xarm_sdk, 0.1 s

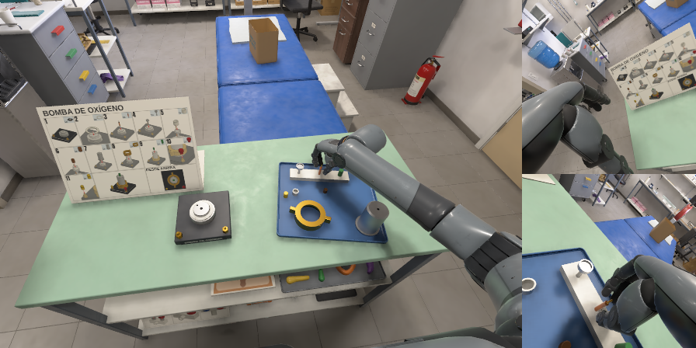R 637 -286 59, 0 1 -100, 95 31 0, 22, tips 16 27 124, 25 66 125, 6 66 125, -13 40 67. L 358 422 456, -1 0 -100, -95 -30 1, 96, tips 17 13 122, 29 -106 123, 6 -107 125, -18 -107 121. Base. Head -8 50. Camera 126 -10 678, 63 -9 -77, -14 -99 0
right.set_servo_cartesian([637.1, -286.1, 59.1, 180.0, -0.4, 108.1])
right.set_gripper_position(196)
right.move_thumb(16.5, 27.3, 123.8)
right.move_index(25.2, 66.0, 124.6)
right.move_middle(5.6, 65.7, 124.7)
right.move_ring(-13.1, 40.3, 66.5)
left.set_servo_cartesian([358.3, 422.0, 455.7, 179.6, 0.1, -72.5])
left.set_gripper_position(850)
left.move_thumb(16.9, 12.7, 121.9)
left.move_index(29.1, -106.0, 123.5)
left.move_middle(5.6, -106.9, 124.6)
left.move_ring(-18.0, -107.0, 121.0)
base.move(0.0, 0.0, 0.0)
head.move(-7.9, 50.3)

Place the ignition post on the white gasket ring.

right.set_servo_cartesian([637.3, -285.2, 52.5, 179.9, -0.2, 108.3])
right.set_gripper_position(192)
right.move_thumb(16.5, 27.1, 123.5)
right.move_index(25.0, 65.7, 124.8)
right.move_middle(5.6, 65.9, 124.8)
right.move_ring(-13.1, 40.3, 66.6)
left.set_servo_cartesian([358.5, 422.2, 455.6, 179.6, 0.1, -72.5])
head.move(-7.8, 50.3)
